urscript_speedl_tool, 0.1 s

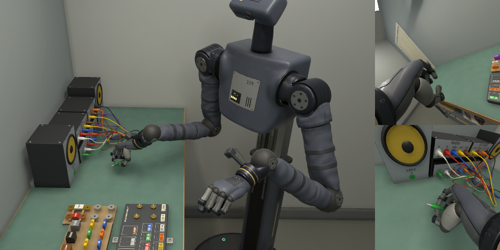R -277 889 1246, -33 90 -30, -73 -4 68, 1, tips 17 35 106, 20 57 107, 6 45 63, -10 43 56, -22 42 51. L 67 665 710, -44 82 -37, 62 58 53, 9, tips 18 -30 106, 18 -65 108, 7 -43 74, -10 -40 66, -21 -39 59. Base. Camera 929, 1 48 88, 100 -2 0

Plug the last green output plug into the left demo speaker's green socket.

speedl(in_tool([0.067, 0.004, 0.025, -0.57, -0.09, 1.04]), a=5) # right
rq_move(255) # right
set_thumb([0.000, 0.000, 0.000]) # right
set_index([0.000, 0.000, 0.000]) # right
set_middle([0.000, 0.000, 0.000]) # right
set_ring([0.000, 0.000, 0.000]) # right
set_little([0.000, 0.000, 0.000]) # right
speedl(in_tool([0.000, 0.000, 0.000, 0.00, 0.00, 0.00]), a=5) # left
rq_move(230) # left
set_thumb([0.000, 0.000, 0.000]) # left
set_index([0.000, 0.000, 0.000]) # left
set_middle([0.000, 0.000, 0.000]) # left
set_ring([0.000, 0.000, 0.000]) # left
set_little([0.000, 0.000, 0.000]) # left
set_base([0.000, 0.000, 0.00])
